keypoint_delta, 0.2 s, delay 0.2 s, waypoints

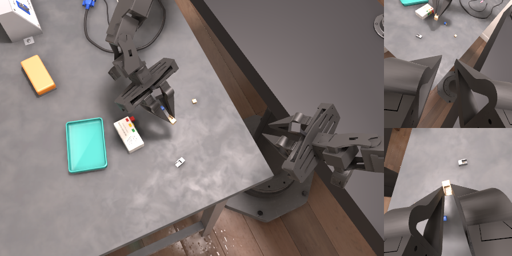R -17 774 381, 47 78 -42, -66 -1 -75, 11. L 188 684 305, -59 67 45, 56 -6 82, 22. Camera 1623, 4 91 41, 100 -5 0

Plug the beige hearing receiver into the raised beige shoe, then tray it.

R480472498475499468472500484 L434537546537510513524509524
